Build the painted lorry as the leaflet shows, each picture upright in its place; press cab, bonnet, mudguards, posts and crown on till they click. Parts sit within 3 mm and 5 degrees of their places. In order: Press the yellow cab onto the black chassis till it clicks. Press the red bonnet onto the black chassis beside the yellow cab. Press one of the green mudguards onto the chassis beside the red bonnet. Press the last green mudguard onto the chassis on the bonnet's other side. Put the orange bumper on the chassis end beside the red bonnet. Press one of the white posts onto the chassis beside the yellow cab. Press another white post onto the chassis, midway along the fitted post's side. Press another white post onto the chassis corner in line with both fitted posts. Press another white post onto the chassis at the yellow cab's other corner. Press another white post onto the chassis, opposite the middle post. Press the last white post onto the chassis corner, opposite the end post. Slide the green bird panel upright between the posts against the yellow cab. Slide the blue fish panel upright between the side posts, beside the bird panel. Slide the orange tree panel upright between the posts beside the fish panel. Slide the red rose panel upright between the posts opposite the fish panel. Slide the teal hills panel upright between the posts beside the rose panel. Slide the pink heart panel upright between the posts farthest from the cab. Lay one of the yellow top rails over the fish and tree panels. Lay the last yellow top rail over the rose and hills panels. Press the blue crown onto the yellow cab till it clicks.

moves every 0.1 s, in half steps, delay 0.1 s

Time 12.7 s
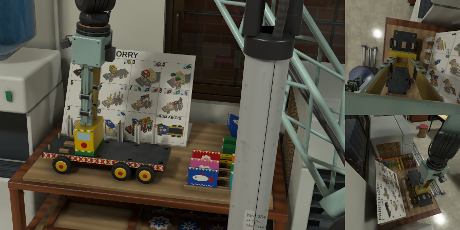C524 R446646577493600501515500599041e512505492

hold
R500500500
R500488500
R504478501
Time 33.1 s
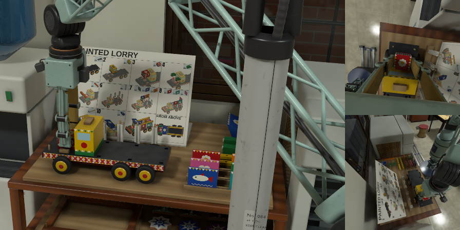C524 R431663580500600500516500599063e497523498

R494448501
R494426501
R494406501500498498500
R495398505500494498500
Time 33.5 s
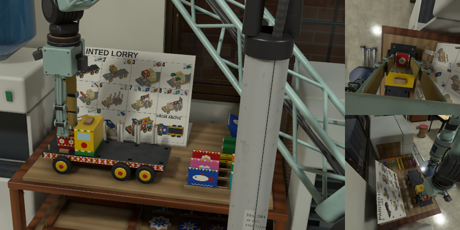C524 R430652580499600501516500599063e498519496

R503398507498492500500
R515400510498490500500
R534408513498484500500
R554426517498478500500
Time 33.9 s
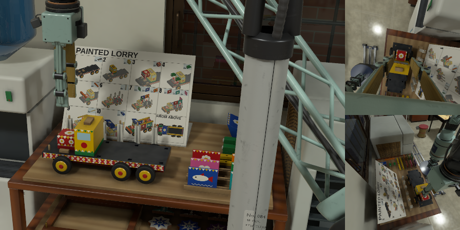C524 R430629581499600501510499599063e502512492

R578460522498472500500
R594494523498466500500
R600520524498466500500
R600530524500466500500
